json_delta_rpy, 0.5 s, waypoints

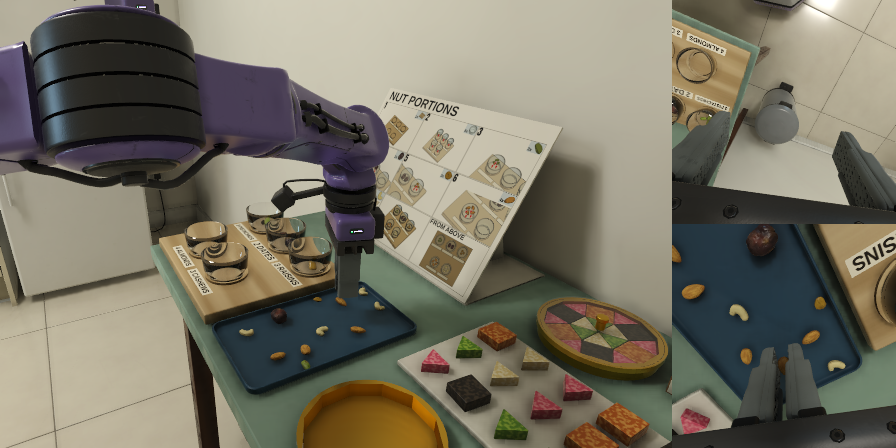R 560 -367 55, 1 0 -100, 54 84 0, 11. L 492 108 303, 0 0 -100, 0 100 0, 94. Base. Camera 138 -781 413, 63 66 -41, 73 -68 3

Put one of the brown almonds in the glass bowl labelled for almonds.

{"right": {"position": {"x": -39.1, "y": 208.4, "z": 37.3}, "rotation": {"roll": 0.1, "pitch": 0.0, "yaw": 14.4}, "grip": 0.09}, "left": {"position": {"x": -0.2, "y": 0.7, "z": 0.1}, "rotation": {"roll": 0.0, "pitch": -0.1, "yaw": 0.0}}, "base": {"forward": 0.0, "left": 0.1, "turn_left": 0.0}}
